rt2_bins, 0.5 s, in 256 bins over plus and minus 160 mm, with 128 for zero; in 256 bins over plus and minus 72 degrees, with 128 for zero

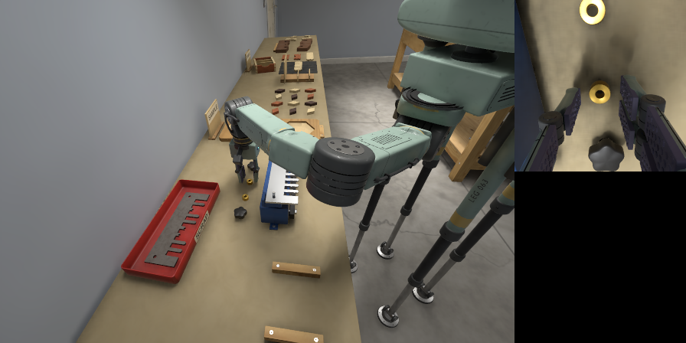R 627 -248 33, 0 0 -100, 82 -58 0, 38. Base. Camera 776 344 565, -22 -73 -65, -93 36 -8

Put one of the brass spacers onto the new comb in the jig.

0 128 128 122 128 128 128 255 128 128 128
